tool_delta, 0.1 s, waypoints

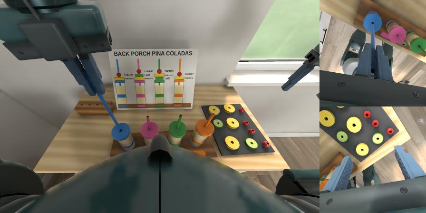R 413 201 230, 0 100 -1, 90 0 -43, 72. L -128 138 165, 0 100 0, 97 0 26, 7. Base. Head 0 50. Camera 472, 0 77 64, 100 0 0

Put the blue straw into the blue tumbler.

R500499501500501500500 L500500511500501500493 B500500500 E498497
